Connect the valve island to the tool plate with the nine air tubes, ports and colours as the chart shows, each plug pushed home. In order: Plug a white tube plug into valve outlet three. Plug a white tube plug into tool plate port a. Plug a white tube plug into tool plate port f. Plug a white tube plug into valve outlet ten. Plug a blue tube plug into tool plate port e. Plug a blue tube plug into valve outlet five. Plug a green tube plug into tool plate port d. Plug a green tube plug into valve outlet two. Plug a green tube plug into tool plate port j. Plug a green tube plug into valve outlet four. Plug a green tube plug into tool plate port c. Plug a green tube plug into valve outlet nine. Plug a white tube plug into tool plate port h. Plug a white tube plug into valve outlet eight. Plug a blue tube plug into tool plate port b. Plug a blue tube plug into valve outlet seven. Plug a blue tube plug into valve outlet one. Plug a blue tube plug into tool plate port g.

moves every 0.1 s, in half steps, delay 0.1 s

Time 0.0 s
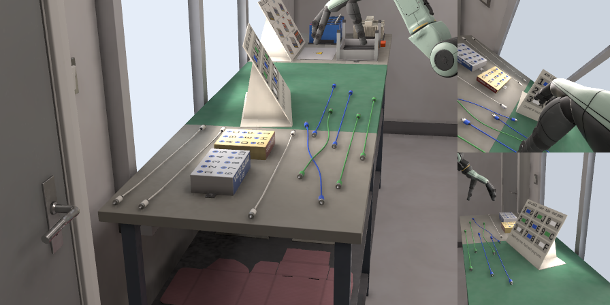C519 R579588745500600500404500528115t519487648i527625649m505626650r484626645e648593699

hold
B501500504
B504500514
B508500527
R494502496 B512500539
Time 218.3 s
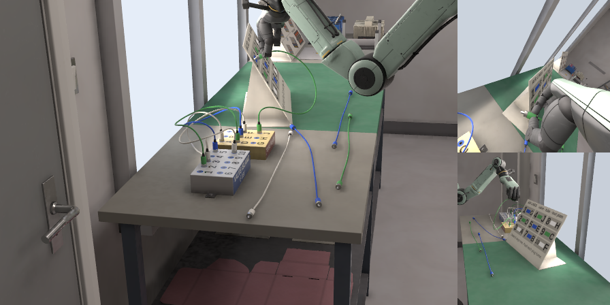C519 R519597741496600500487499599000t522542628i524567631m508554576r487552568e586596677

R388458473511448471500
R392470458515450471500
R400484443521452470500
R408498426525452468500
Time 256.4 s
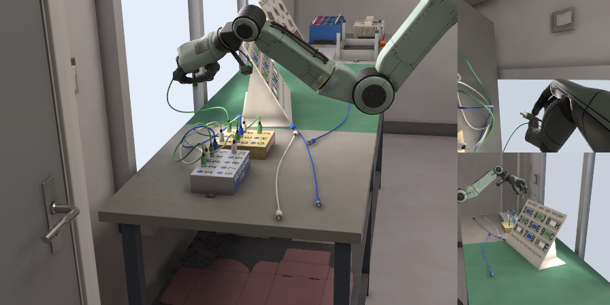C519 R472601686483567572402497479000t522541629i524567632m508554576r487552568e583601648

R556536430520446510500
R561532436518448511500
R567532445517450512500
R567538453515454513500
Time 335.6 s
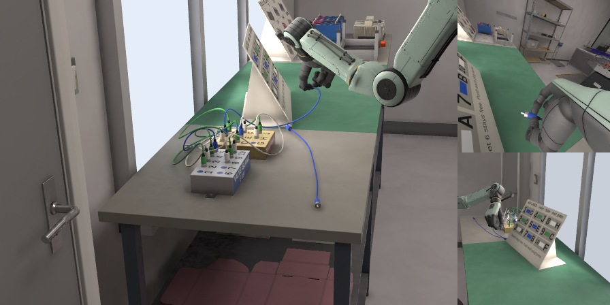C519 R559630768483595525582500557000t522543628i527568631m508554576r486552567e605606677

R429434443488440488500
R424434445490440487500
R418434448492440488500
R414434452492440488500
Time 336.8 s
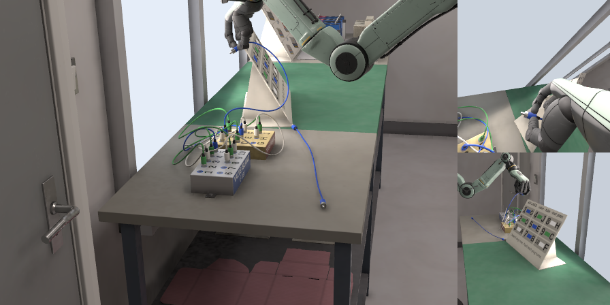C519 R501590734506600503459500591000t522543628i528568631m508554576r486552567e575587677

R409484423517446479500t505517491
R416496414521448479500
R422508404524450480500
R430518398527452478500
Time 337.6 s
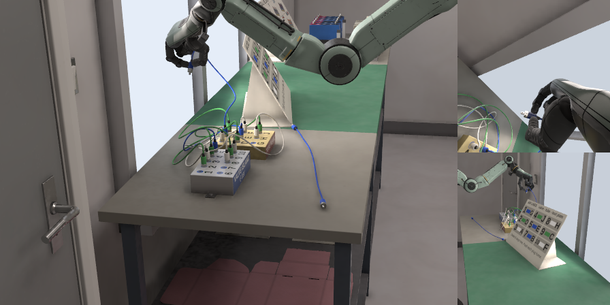C519 R469593694519584551407499536000t522543628i528568631m508554576r486552567e563583652

R490538399532450494500
R506538404531448496500
R521536413529446502500
R533536419527446505500
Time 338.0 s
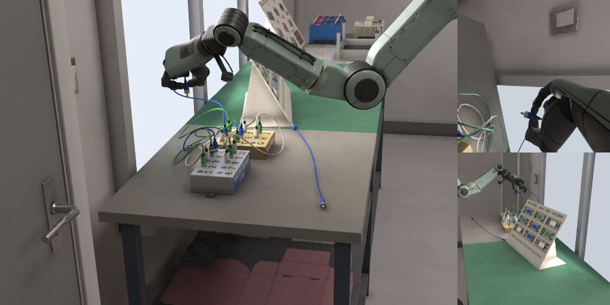C519 R468601672496567574400499496000t522543628i528568631m508554576r486552567e574595639

R542536425525446506500t506517491i500483489
R552534436520448506500
R559532442517448508500
R565530445515448508500
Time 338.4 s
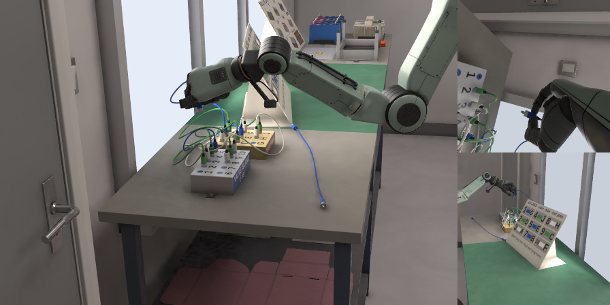C519 R476607656462552576410499456000t524543628i527568631m508554576r486552567e598610637

R563538455513454509500
R548560471508466507500
R530578484503480505500
R513582494501490502500
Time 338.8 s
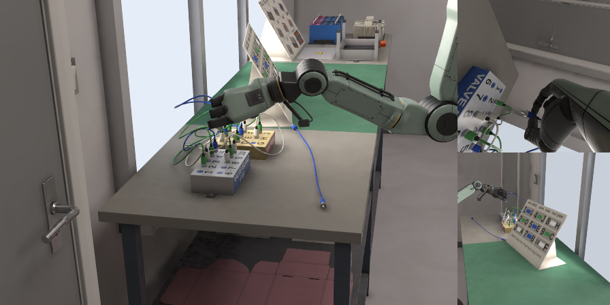C519 R487617646437542565428499431000t524543628i527568631m508554576r486552567e623617640

R502574499t504515493i501485491
R500558500
R502538499t504511495i501489493m500500499
R502516499t502508497i501492496r500500499
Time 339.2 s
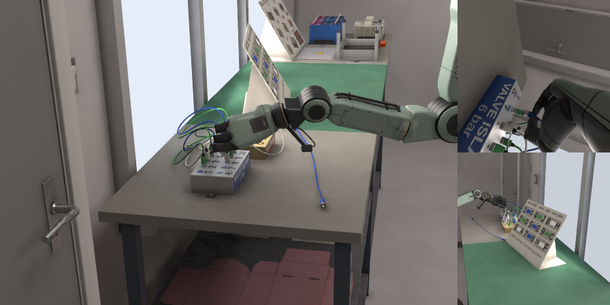C519 R488632646435542563430499429000t525543628i524568631m508554576r486552567e629618641

Rt501507497i501493496
hold
hold
hold
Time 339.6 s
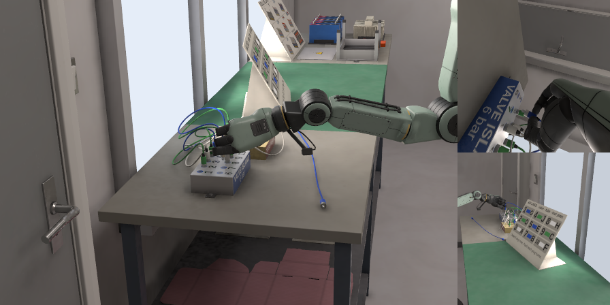C519 R488633646435542563430498429000t525542628i524568631m508554575r486552567e630619641

hold
R499508503507500501500
R499518503512500503500
R500520500510500502500
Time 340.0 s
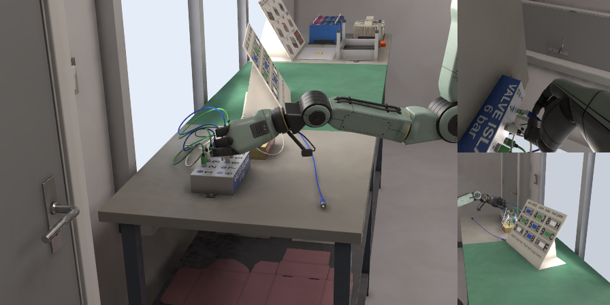C519 R488634646435539565430501429000t524542628i524568631m508554575r486552566e630619641

R502518499507500501500
R502514499
R500514500
R500512500
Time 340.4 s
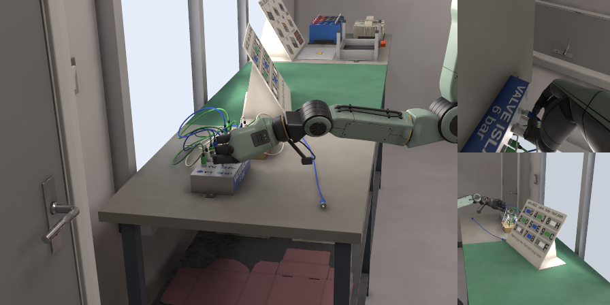C519 R488638646434536566430503429000t524542628i524568631m508554575r486552566e631619641

R501510502
R501510502i502492495m500500501r500500501
Rt502509496i502490494
Rt502511495i503488493
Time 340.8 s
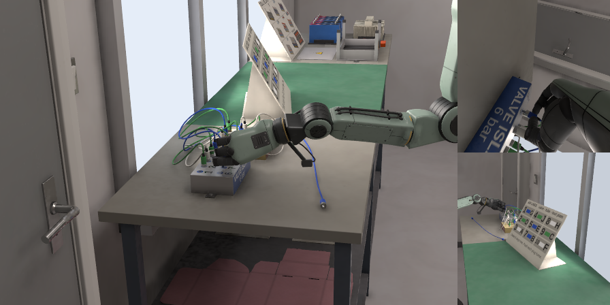C519 R488639646434535566430503429000t524543628i524569631m508554575r486552567e631619641

Rt502513494i503487492
Rt502514493i502485491
Rt502516492i501483489
Ri498482488
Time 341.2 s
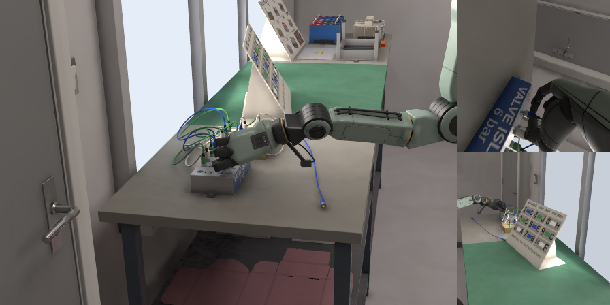C519 R487639646434535566430502429000t524543628i533569632m508554576r486552567e631619641

Rt503515492i496481486
Ri500482488
Rt505511495i502487492m500500499
Rt504507497i501491495r500500499
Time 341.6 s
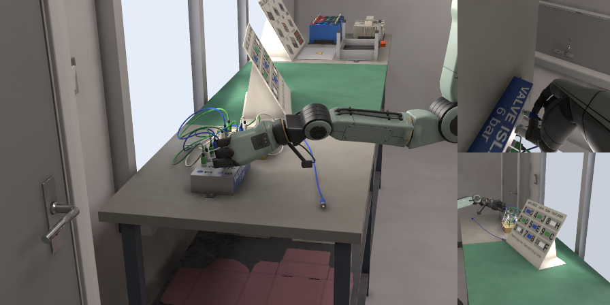C519 R488640646434536566430503429000t523543628i526569631m508554576r486552567e631619641

Ri500490494
Rt503509496i500488493
Rt504512495i502488493m500500501
Rr500500501
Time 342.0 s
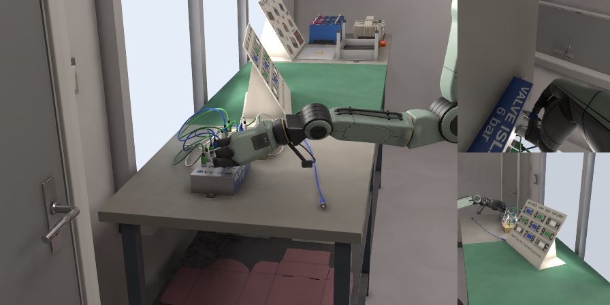C519 R488640646434536566430503429000t523542628i524568631m508554575r486552567e631619641

Rt503508497i502491495m500501500
Rt503510496i502489494
Rt503512495i502488493
Rt504514493i503486491m500499500
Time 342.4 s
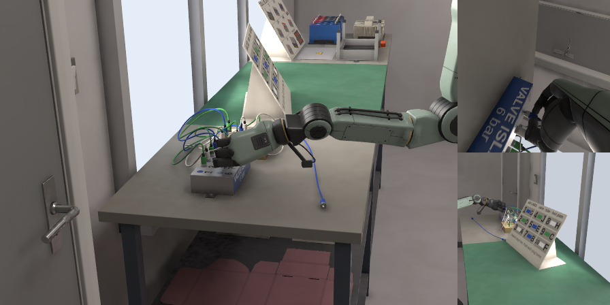C519 R488640646434536566430503429000t523542628i524568631m508555575r486552567e631619641

R499500498t504516492i503484490
R501502497i503484490
R502508499i501483488
R504514500
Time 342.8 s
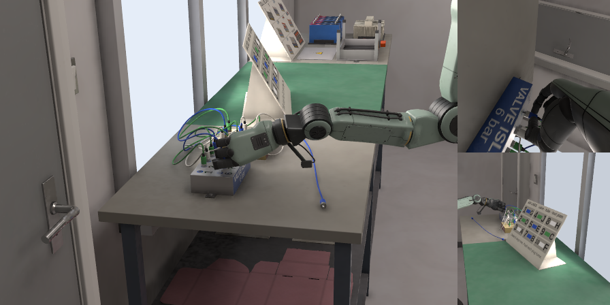C519 R488640646434535566430503429000t523543628i526568631m508554575r486552567e631619641

R503518501i503484489
R503524501
R504526503
R504530503
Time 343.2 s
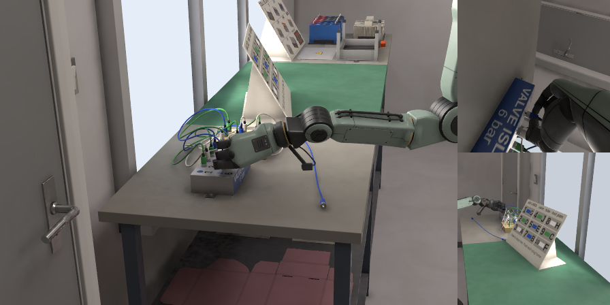C519 R488641646434535566430502429000t522543628i525568631m508554575r486552567e631619641

R502526504
R503524501t503516492i503484490
hold
hold
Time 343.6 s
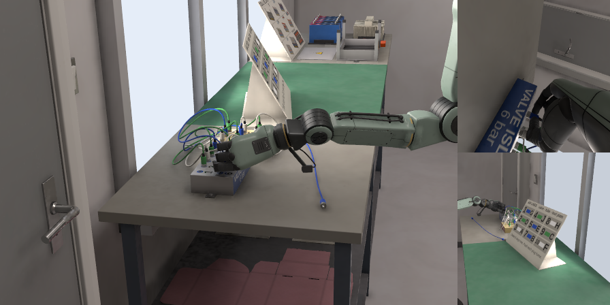C519 R488642646434535566430502429000t520543628i526569631m508554575r486552567e631619641

hold
hold
R500510500
R499500498t504512494i501486492
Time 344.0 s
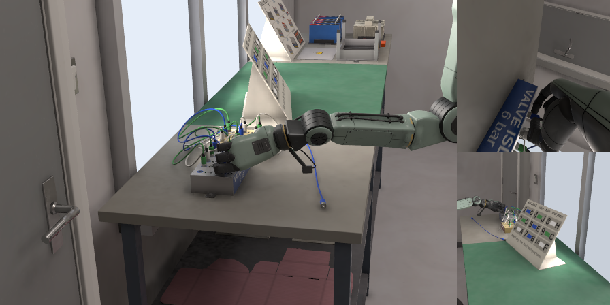C519 R488643646434535566430502429000t519543628i527569631m508554575r486552567e631619641

R499498498t501504498i500495497
R500500500t499500500i499500500
Rt499499500i498501500
Rt500499500
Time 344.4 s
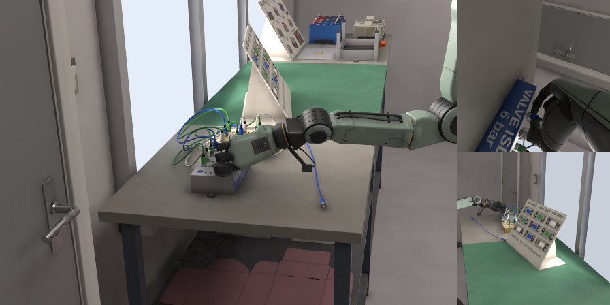C519 R488642646434536566430503429000t519542628i527569632m508554575r486552567e631619641

Rt500499500i500501500
Rt500497499i500503499
Rt501494500i499508499m500499504r500498503
Rt503494501i498506499m500499507r500497507
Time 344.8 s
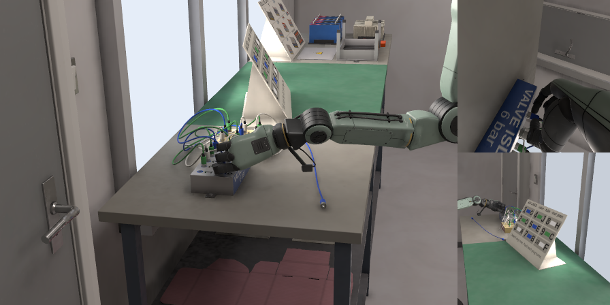C519 R488642646434536566430503429004t519540627i527572631m508554575r486552568e631619641

Rt503497501i498503500m500501508r500497508
Rt502501501i498500500m500500507r500499507
Ri499499500m500500507r500500505
Rm500499505
